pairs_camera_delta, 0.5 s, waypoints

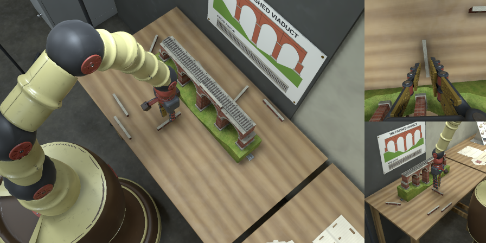R -49 -26 1338, 3 39 92, -57 -75 33, 22. Base. Camera 1298, -3 -38 -93

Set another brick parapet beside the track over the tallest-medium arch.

position x=-3 y=+15 z=+36 rotation rx=+0.2 ry=-1.3 rz=-3.4 | base forward=+0 left=+0 turn_left=+0.0
